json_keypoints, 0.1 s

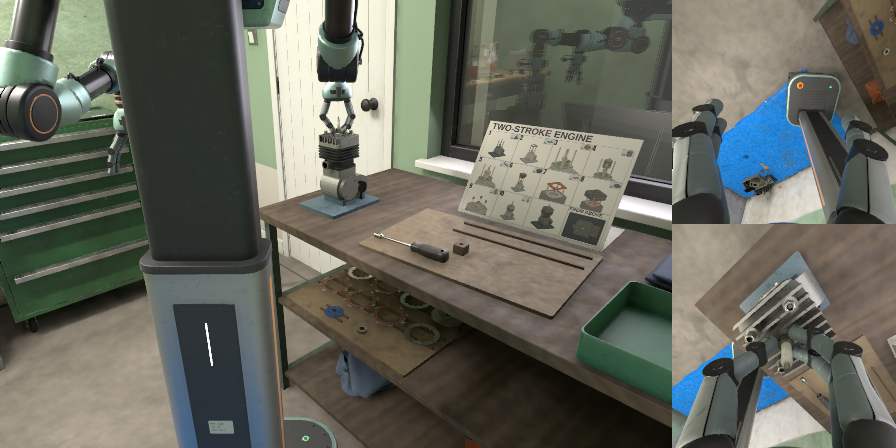R 635 -223 254, 1 0 -100, 16 -99 0, 12, tips 0 -15 144, 12 13 146, -12 15 145. L 277 251 240, 0 0 -100, 0 -100 0, 126, tips 0 75 145, 12 -74 147, -12 -74 147. Base. Camera -784 -250 540, 92 3 -40, 2 -100 -2
{"right": {"points": [634.5, -222.6, 373.7, 632.9, -206.6, 253.7, 637.9, -238.4, 253.7], "thumb": [0.0, -15.2, 144.2], "index": [11.5, 13.2, 145.6], "middle": [-11.5, 14.7, 145.1]}, "left": {"points": [277.0, 251.8, 360.4, 276.6, 178.3, 240.7, 276.8, 324.4, 240.1], "thumb": [0.0, 75.1, 145.5], "index": [11.5, -74.1, 146.5], "middle": [-11.5, -74.1, 146.5]}, "base": [0.0, 0.0, 0.000]}

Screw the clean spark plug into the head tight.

{"right": {"points": [632.8, -224.3, 373.9, 624.3, -211.5, 253.8, 644.2, -236.2, 254.0], "thumb": [0.0, -14.7, 144.1], "index": [11.5, 12.6, 145.8], "middle": [-11.5, 14.9, 145.1]}, "left": {"points": [277.0, 251.6, 360.6, 276.6, 177.9, 241.0, 276.9, 324.0, 240.2]}}
